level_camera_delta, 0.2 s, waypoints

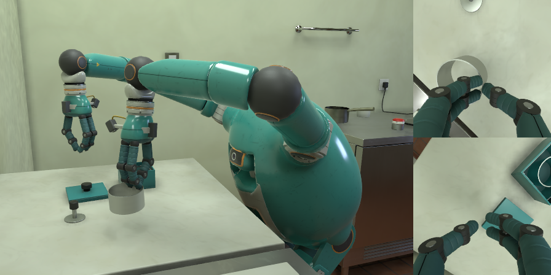R -362 258 1009, 1 100 -1, 91 -2 -42, 10, tips 0 -14 145, 12 13 146, -12 13 146. L -151 272 757, -6 99 -11, 42 12 90, 0, tips 0 8 144, 12 -6 146, -12 -8 146. Base. Camera 375, 0 22 98, 100 -1 0

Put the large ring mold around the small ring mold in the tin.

R500500500t500500500i500499500m500500500 L495486536500500500500t500478487i500518491m500520490 B500500500
